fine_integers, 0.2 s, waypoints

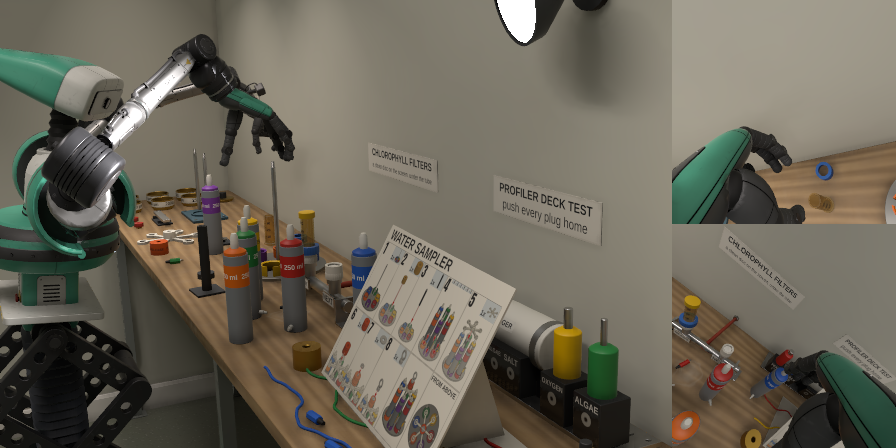R 354 -297 387, 0 0 -100, 100 0 0, 96, tips 15 -12 123, 21 106 124, 4 106 125, -13 107 122, -28 104 102. L 626 419 295, -1 -1 -100, -93 -36 1, 45, tips 15 -17 124, 24 -77 125, 6 -77 125, -10 -40 66, -21 -39 60. Base. Camera -132 -1788 623, 39 89 -23, 91 -41 -4
35394,-29675,38659,-22200,-22218,4,9600,1494,-1202,12307,2111,10564,12424,394,10632,12533,-1255,10667,12163,-2815,10435,10223,62563,41907,29500,25839,-17705,-62,4538,1497,-1656,12438,2384,-7680,12540,623,-7709,12543,-984,-4004,6614,-2082,-3904,5964,0,0,0

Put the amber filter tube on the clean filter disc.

35411,-29670,38651,-22201,-22216,12,9600,1492,-1200,12307,2112,10562,12425,393,10631,12533,-1256,10666,12164,-2816,10434,10224,63283,44889,24962,26968,-16151,-121,4523,1491,-1673,12438,2383,-7651,12540,622,-7716,12540,-929,-4003,6581,-2129,-3908,5960,0,4,2
